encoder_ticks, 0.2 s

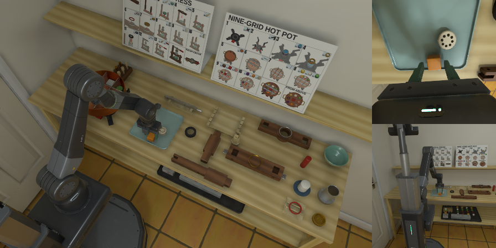R joints 11 45 96 0 39 -14, 497 -150 44, 0 0 -100, 5 -100 0, 52. Torso joints 441. Base. Camera -96 -641 1336, 48 24 -85, 44 -90 0
2171,2562,3139,2049,2494,1893,52,441,0,0,2048

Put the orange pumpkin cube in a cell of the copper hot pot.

2171,2576,3141,2049,2477,1894,47,441,0,0,2048
